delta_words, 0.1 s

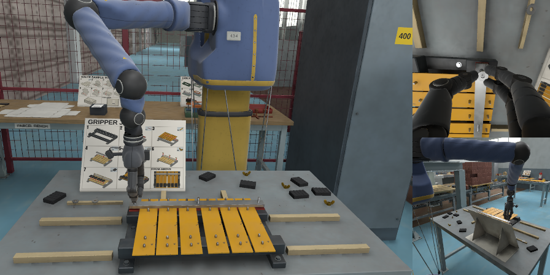R -213 499 948, 0 100 2, -10 -2 99, 11, tips 0 -17 176, 15 16 177, -15 16 178. Base. Camera 607, 1 30 95, 100 -5 0

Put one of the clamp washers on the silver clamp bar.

R down 3 close 11t500505497i500496498m500494498
